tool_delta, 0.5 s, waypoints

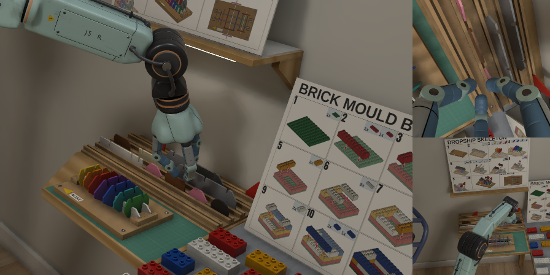R 5 483 976, 20 96 19, 98 -18 -11, 16, tips 0 -16 147, 14 8 147, -14 8 147. Base. Camera 1322, 4 39 92, 99 -10 0

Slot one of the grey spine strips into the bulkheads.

R527526512491507433501t500500500i500500500m500500500 B500500500
